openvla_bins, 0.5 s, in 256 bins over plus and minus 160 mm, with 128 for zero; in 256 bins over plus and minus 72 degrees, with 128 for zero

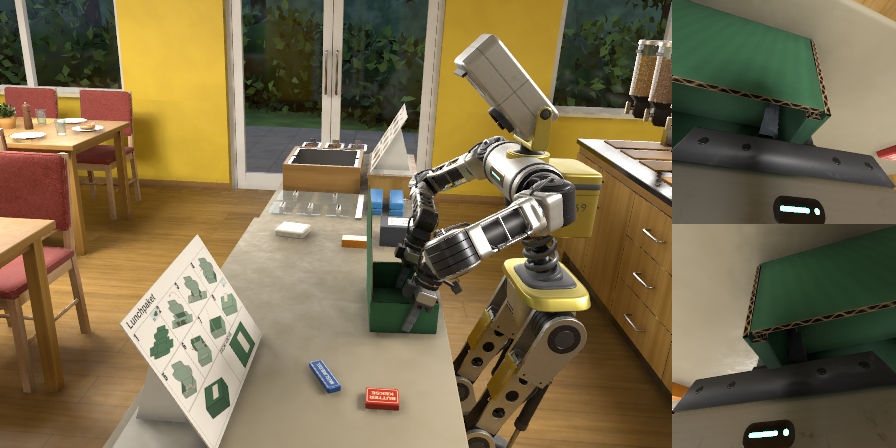R 186 173 1700, -34 89 32, -1 33 -94, 11. L 180 256 1468, -36 88 32, 0 34 -94, 14. Base. Camera 762, 3 -94 -34

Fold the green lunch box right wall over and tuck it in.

128 125 127 128 128 128 74 128 128 128 128 128 128 32 128 128 128
